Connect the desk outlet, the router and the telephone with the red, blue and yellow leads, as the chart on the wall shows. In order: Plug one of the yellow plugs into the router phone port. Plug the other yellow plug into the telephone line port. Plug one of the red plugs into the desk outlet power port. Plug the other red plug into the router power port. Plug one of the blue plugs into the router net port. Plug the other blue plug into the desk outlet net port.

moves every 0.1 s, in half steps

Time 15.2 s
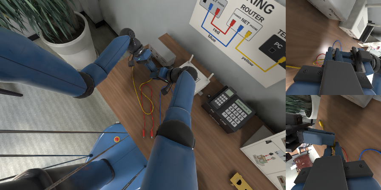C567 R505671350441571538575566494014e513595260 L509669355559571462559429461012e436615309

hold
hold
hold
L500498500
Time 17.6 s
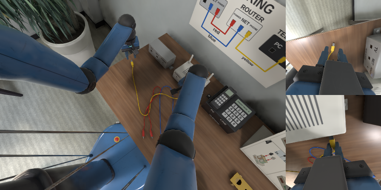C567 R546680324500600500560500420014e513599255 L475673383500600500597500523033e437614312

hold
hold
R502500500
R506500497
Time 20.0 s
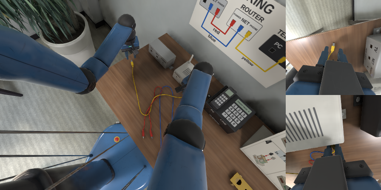C567 R551680326499600499560499420014e518592261 L475673383500600500597500523033e437614312

R500498502
R498498500
R498498498502500500500
hold
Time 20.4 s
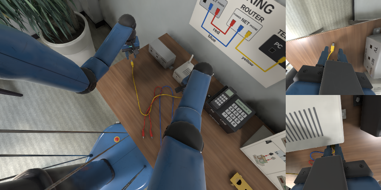C567 R551680326500600500560500420014e517594259 L476673383500600500597500523033e437614312

hold
R498498498500500500519 L498514500
L498532500500498500500
L500546500
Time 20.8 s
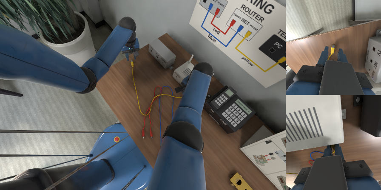C567 R551680326500600500560500420014e517594259 L475678383500600500597500524033e437614313

L500550500
L500542498
L500530498502498500467
L500516500
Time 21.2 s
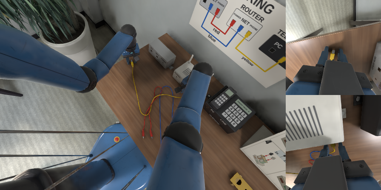C567 R551680326500600500560500420033e517594259 L475686383500600500597500525033e438613314

L500506500500500500500
hold
hold
hold
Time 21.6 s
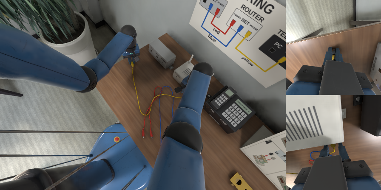C567 R551680326500600500560500420033e517594259 L475687383500600500597500525012e438613314

hold
hold
hold
R495478497502498502500 L502474498
R489456488507496505500 L507452493502502498500
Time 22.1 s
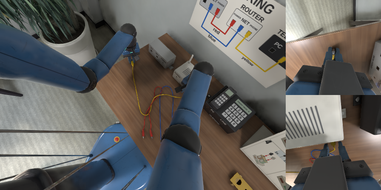C567 R550676326499600501561502421033e516596257 L476683383500600500597500525012e438614313

R484452471520490517500 L524448475502508491500
R481456453532482526500 L542454455501516485500
R479462445537478533500 L557466440502520481500
R479472443538474539500 L570484429502524477500
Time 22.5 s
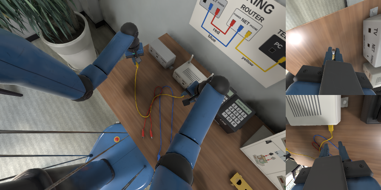C567 R546667316477595523567532433033e513607240 L486674372512599502599488512012e435615306

R479478443539474543500 L575494424501526475500
R479482443538474546500 L575496424501526475500
R482484451530478539500 L575494424499526474500
R488486462520484531500 L575494424497526474500
